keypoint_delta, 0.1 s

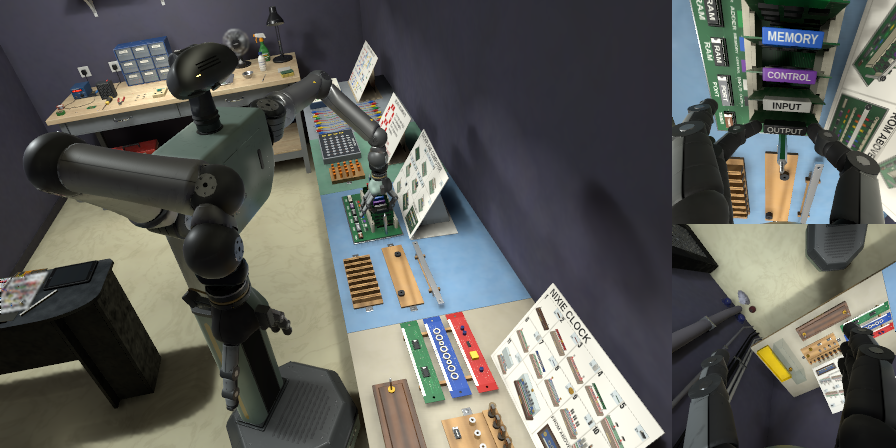R -212 603 473, 0 100 0, 34 0 94, 126, tips 0 -75 145, 23 74 147, 0 74 147, -23 74 147. L 44 1086 1541, -1 100 0, 99 1 12, 51, tips 0 36 144, 23 -80 144, 0 -33 145, -23 -89 140. Base. Camera 1188, -8 59 80, 99 13 0

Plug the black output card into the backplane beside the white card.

R501500500499500500499501500 L500500500510501502490500500t500506501i500483490m500496500r500493495 B500500500
